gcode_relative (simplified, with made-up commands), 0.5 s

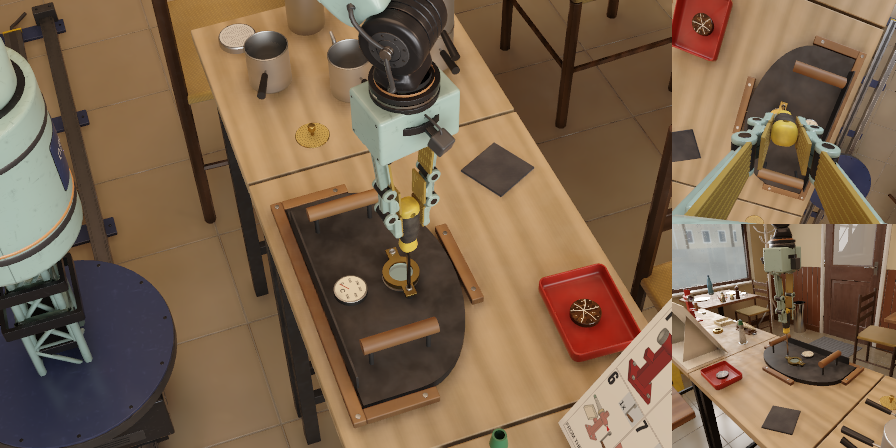R 616 -546 214, 0 0 -100, -98 -19 0, 31. Camera 283 -1513 1411, 15 63 -76, 95 -30 -6

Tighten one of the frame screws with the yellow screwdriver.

G91 G1 X1.1 Y0.9 Z-0.1 A-0.3 B0.1 C-43.4 S20.3
